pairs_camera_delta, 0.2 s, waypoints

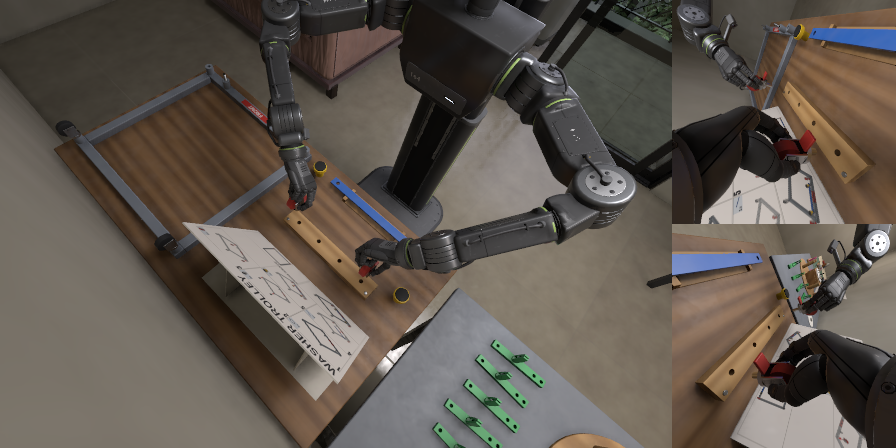R -99 -59 848, -37 67 64, 72 65 -26, 22, tips 13 22 104, 20 56 105, 5 56 105, -8 33 50, -18 33 45. L 76 102 788, -37 67 64, 72 65 -26, 22, tips 13 -21 105, 20 -55 106, 5 -56 105, -8 -33 50, -18 -33 46. Base. Camera 1671, 8 -45 -89

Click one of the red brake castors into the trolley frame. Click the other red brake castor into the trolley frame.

R: position x=-23 y=-51 z=+0 rotation rx=+0.1 ry=+0.2 rz=+0.4 grip=-14 thumb thumb_x=+1 thumb_y=+16 thumb_z=-5 index index_x=-1 index_y=-9 index_z=-2 middle middle_x=+0 middle_y=-9 middle_z=-3 ring ring_x=+0 ring_y=+0 ring_z=+0 little little_x=+0 little_y=+0 little_z=-1 | L: position x=+14 y=-47 z=-4 rotation rx=+0.3 ry=-0.3 rz=-1.0 grip=-15 thumb thumb_x=+2 thumb_y=-19 thumb_z=-5 index index_x=-2 index_y=+11 index_z=-3 middle middle_x=+0 middle_y=+8 middle_z=-3 ring ring_x=+0 ring_y=+0 ring_z=-1 little little_x=+0 little_y=+0 little_z=-1 | base forward=+0 left=+0 turn_left=+0.0
